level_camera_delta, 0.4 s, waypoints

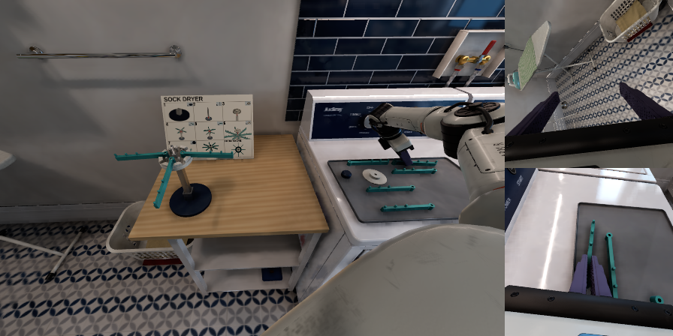R 605 455 548, 69 72 -4, -6 0 -100, 8. L -621 268 -97, -52 71 47, 75 65 -14, 128. Base. Camera 477, 0 67 74, 100 0 0

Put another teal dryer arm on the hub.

R483461504500495500492 B500500500
